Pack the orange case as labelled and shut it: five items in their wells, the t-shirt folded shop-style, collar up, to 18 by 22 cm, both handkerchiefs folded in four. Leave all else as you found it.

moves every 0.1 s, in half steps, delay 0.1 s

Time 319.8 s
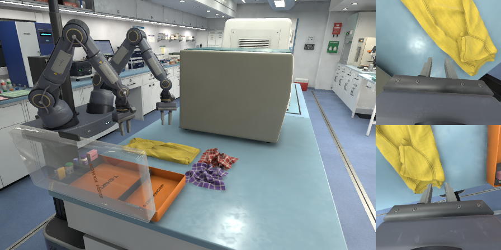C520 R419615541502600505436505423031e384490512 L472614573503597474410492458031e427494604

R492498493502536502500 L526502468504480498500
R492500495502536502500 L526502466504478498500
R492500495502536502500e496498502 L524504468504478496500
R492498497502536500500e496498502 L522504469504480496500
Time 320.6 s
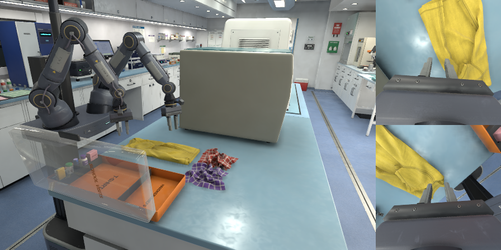C520 R417615539503600508405505470031e382488515 L483616560513598483427498432031e426500585

R496500502504536502500 L514506475500482496500
R496500500502536502503 L512508475500482498500
R496500500502536502500 L510508475500482498500
R496502502504536502500 L510510477500482496500
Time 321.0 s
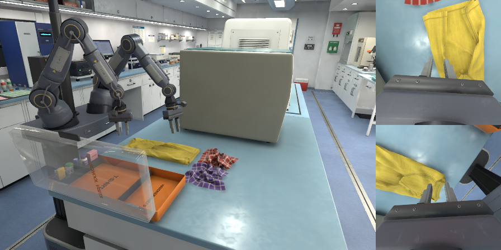C520 R416615540504600509400504501031e381488517 L486618554517597486438499422028e425503577

R496502502504536502500 L510510475500482496500
R496502502504536502500 L508510476500482498500
R496502502504532502500 L503508478500484498500
R496502500504526502500 L503508482502486498500
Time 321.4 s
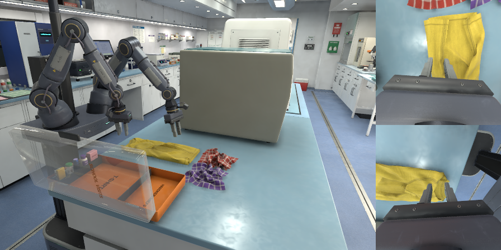C520 R416616540504599511403502525034e381488519 L488620549521597488448501415028e423507570

R498500500502520500500 L501506488500490498500
R498500500500514500500 L501504492500492498500
hold
R498498502500502500500
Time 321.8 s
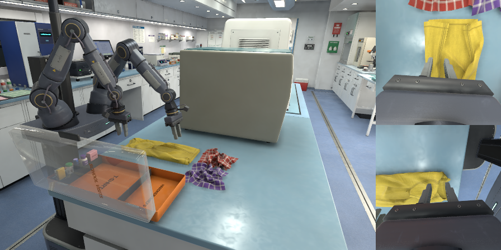C520 R416616540505599511407501537034e381488520 L489622546523597490454502411028e422509566

hold
hold
R498500500 L478526507500492504500
L461554513500486506500
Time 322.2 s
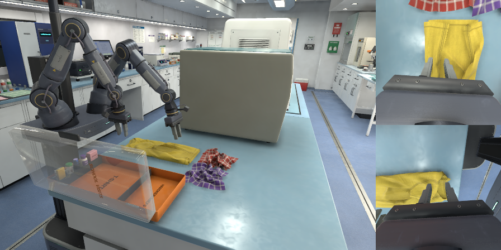C520 R416616540505599511407501538034e381487520 L486626547521597491458501409028e422510566

L469572512500488506500
L486572505500492504500
L494548502
hold
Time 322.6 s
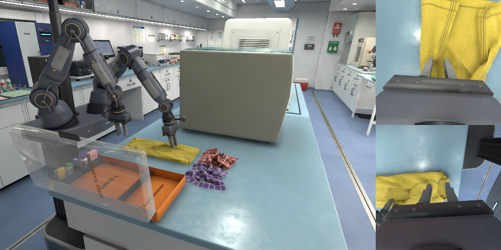C520 R416616540505599511407500538034e381488520 L483638548519598492462500407028e426517564

hold
L498498502500500500493
hold
hold
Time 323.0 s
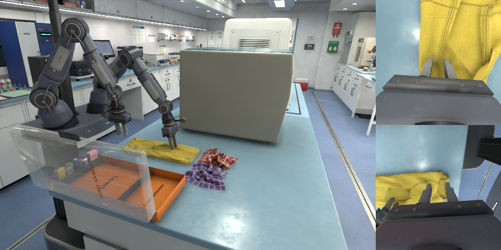C520 R416616540505599511407501538034e381488520 L483638548519598492462500407022e427517564

hold
L498498500500500500493
hold
hold
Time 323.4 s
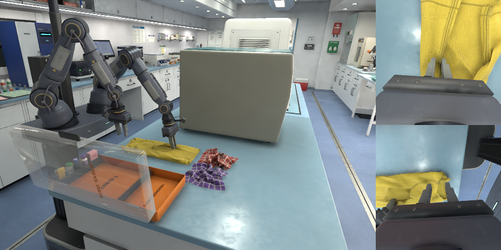C520 R416616540505599511407501538034e381488520 L483638548519598492462500407014e427517564

L498498500500500500493
hold
L498498500500500498503
hold
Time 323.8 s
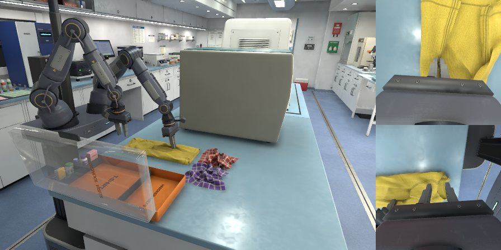C520 R416616540505599511407501538034e381488520 L483638548520598492462500407005e426517564

hold
L500500502
L500500502500500500495
hold
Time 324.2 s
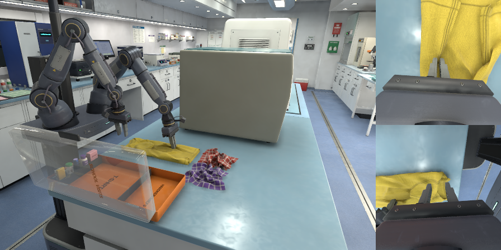C520 R416616540505599511407501538034e381488520 L483638548520598492462500407006e426517564

hold
hold
hold
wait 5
L496496498
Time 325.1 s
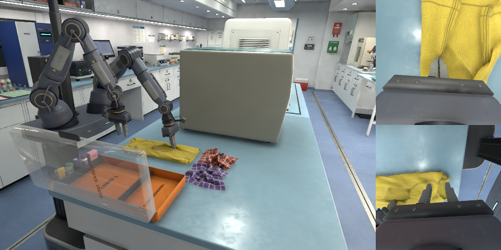C520 R416616540505599511407501538034e381488520 L483638548520598492462500407002e426517564

L496490496
L495488490e491498491
L491492485e489502485
L491498481e489506485
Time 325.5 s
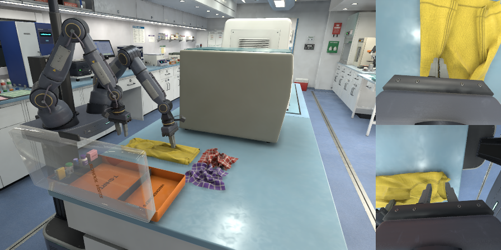C520 R416616540505599511407501538034e381487520 L482636546520598492462500407002e424516562

L491502481e493508488
L491504485e495508488
L495502490e499506492
L498502496500500500510e500506496
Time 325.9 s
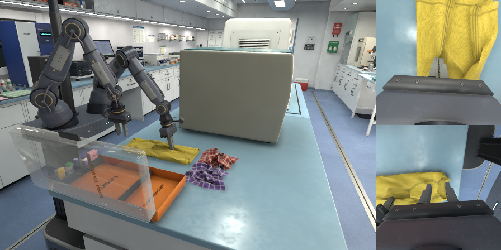C520 R415616540505599511407501538034e381487520 L481637543520598492462500407002e423517560

Le502504500
hold
hold
hold
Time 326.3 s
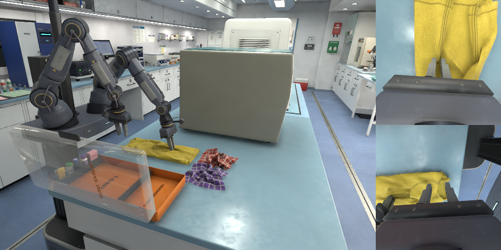C520 R416616540505599511407501538034e381488520 L481637543519598493462500407012e423518560

hold
L498498500500500500510
hold
hold
hold
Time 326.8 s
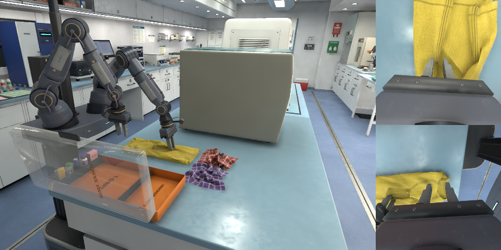C520 R416616540505599511407501538034e381488520 L481637543519598493462500407022e423518560

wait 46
L498492502
L498482502
L498466498498500500504
L499448492
L496444474498508500508e474474498
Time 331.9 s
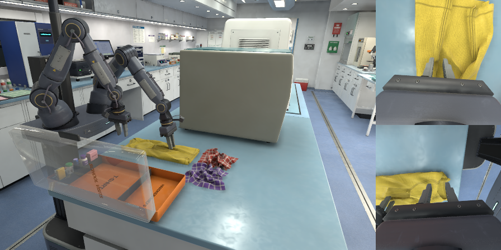C520 R416616540505599511407501538034e381488520 L481632542519598492463500407022e421513561

L490452445494522502500e484482501
L487466425492528503509
L487482419490526503500
L487494429492522501500
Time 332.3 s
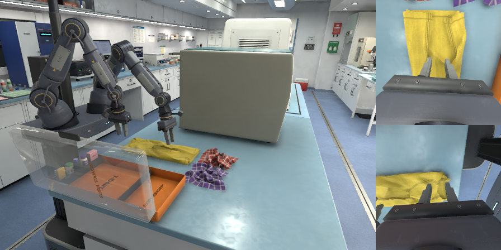C520 R415616540505599511407501538034e381488520 L479623530516598485449495414032e418511561

L489500449494516500500
L492502471496510500500
hold
hold
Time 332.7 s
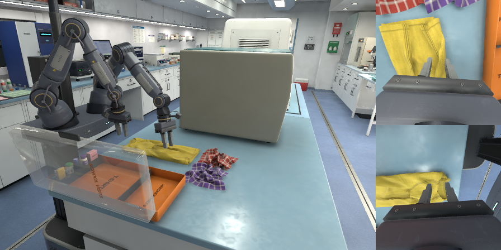C520 R415616540505599511407501538034e381487520 L477624520514597480440492420032e419513560

L498498500
hold
L495496512500504500500
L492490532500512500500
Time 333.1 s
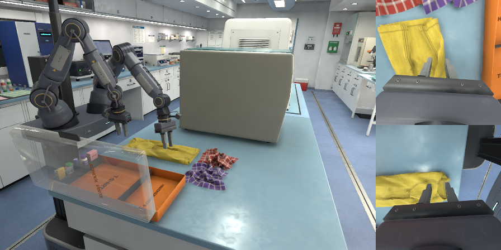C520 R416616540505599512407501538034e381488520 L477623521513597479439492421032e419512561

R498498502500500500503 L489484551500520500503
L483480569500528500500
L479480577500534500500
L475482575500534500500
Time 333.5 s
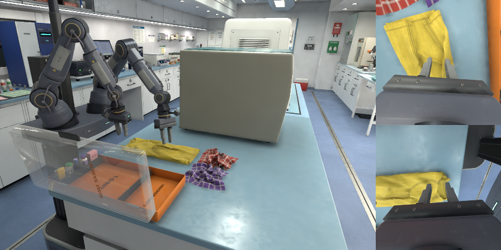C520 R415616540505599512407500538037e381487520 L475620532510597477427492432032e423504574

L471486568498534500505
L468490562498534500500
R500500502500500500504 L468494556498532500500
R498502502 L468496554496532500500e508484557
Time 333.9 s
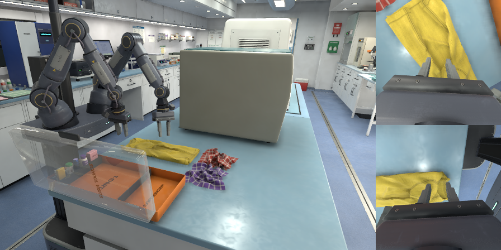C520 R416616540505599512407500538041e381488520 L469618546504596474412491453037e426498589

R498502502 L466496554496532498504e506486559
R498504502 L465496552496534498500e506488561
R498504502500500500503 L463496552496534498500
R498504504 L459496545496532498500
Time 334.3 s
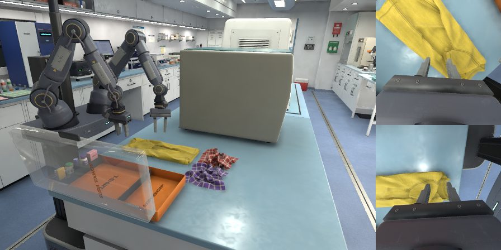C520 R415617540505599512407500538044e382488520 L461617559498595470402492480041e427495602

R498506504 L453498541496534498504
R496508504 L447498539496534498500
R496508504500500500503 L440500534496532498500
R496510506 L430504531496532496500
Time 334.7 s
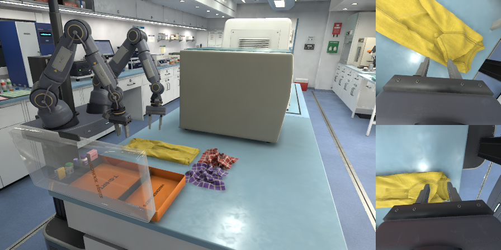C520 R415619541505599512407500538047e383489521 L450617568492595468400494505045e426493613

R495514508 L418512531496530496503
R495520508 L412522530496528496500
R495526510500500500503 L414532526498528496500
R497534510 L425544519498530494500
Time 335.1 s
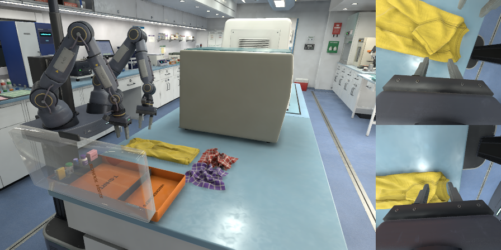C520 R415624543505599511407500538050e387492524 L432622574489594468404498527048e427494620

R497544510500502500500 L445552508496524496500
R499554508 L468558494498512498500
R500552506500500500500 L487554487500504498500
R500542502 L493542488
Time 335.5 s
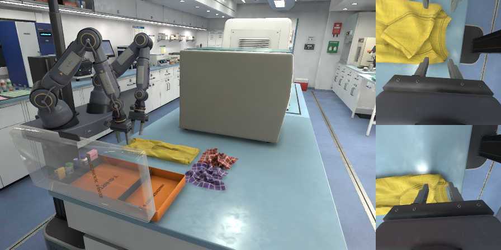C520 R415633545504599511408500538050e396500527 L424633574487594468407500538048e438505618

R498526502 L497526492500500500500
hold
R498500500
hold
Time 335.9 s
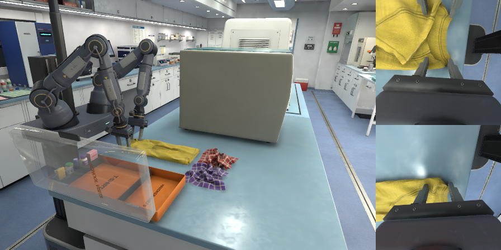C520 R415638545504599511408500538050e398503528 L424637573487594468408500538048e441509616

hold
L498500500
R498502500 L496502500
R498504500 L496504498
R498504500
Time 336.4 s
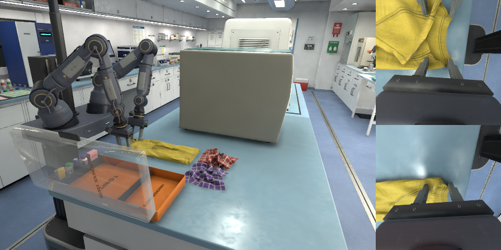C520 R415638545504599511408500538050e398504528 L424638573487594468408500538048e441509616

R498504500500500500493 L498502498500500500495
R498504500 L498504498
R498504500
hold
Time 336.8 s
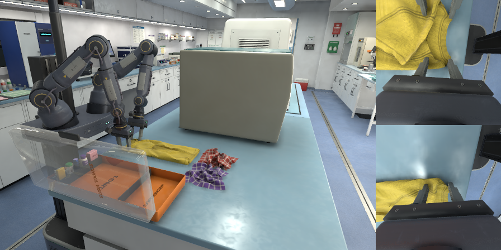C520 R415639545505599511408500538043e399504528 L424638573488594468408501538047e441510616

hold
hold
R496504500500500502495 L496502500500500502494
hold
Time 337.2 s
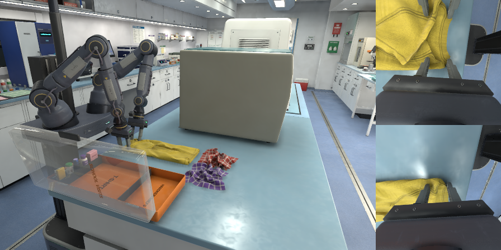C520 R415639545505599511408500538038e399504529 L424638573488594468408501538037e441510616

hold
L496504500502500500500
R494504500502500500494 L496504500502500500495
L496502500
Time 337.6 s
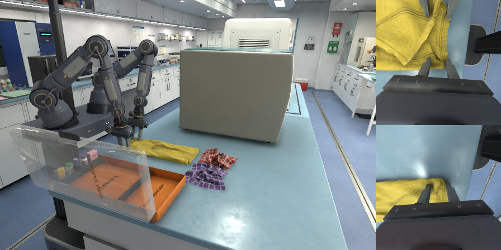C520 R415639545505599511408501538033e399504529 L424638573488594468408501538033e441510616

hold
hold
R496504500500500502494 L496504500500500502493
hold
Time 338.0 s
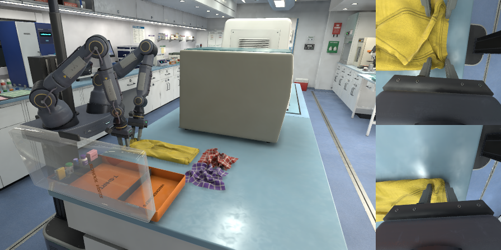C520 R415639545506599511408501538027e399504528 L424638573488594468408501538026e441510616

hold
hold
R494504500500500502494 L496502500502500500495
hold
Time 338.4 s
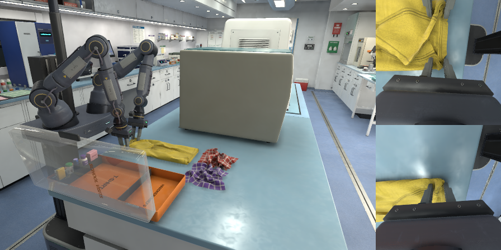C520 R415639545505599511408501538022e399504529 L424638573488594468408501538022e441509616

hold
L496504502500500502500
R496504500502500502494 L496504500500500502493
hold
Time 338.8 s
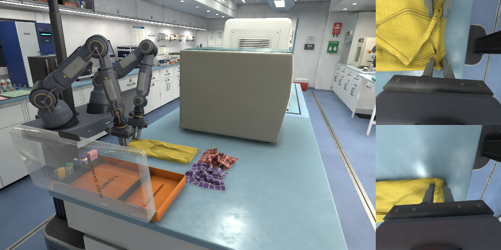C520 R415639545505599511408500538016e399504528 L424638573488594468408501538015e441510616

L498504500
hold
R496504500500500500494 L496504500500500500495
hold
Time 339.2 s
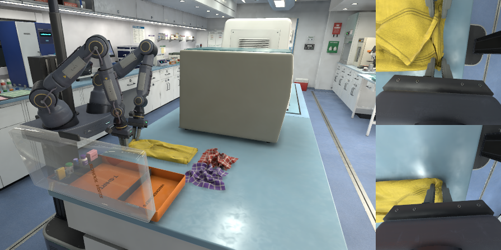C520 R415639545505599511408500538011e399504528 L424638573488594468408501538012e441510616

hold
hold
R494506500500500502496 L498502502502500500495
L498504502
R496504500
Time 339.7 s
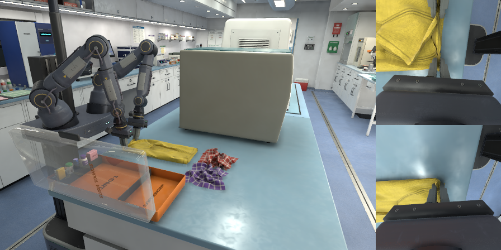C520 R415639545505599511408500538007e399504528 L424638573488594468408501538006e441509616

R496504500 L498504500
hold
L498502500
hold
L498504500
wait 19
R496506500
hold
R496504500
hold
L498504500
hold
hold
hold
hold
hold
hold
hold
hold
hold
hold
hold
hold
hold
hold
L498502500
hold
L498504500
hold
hold
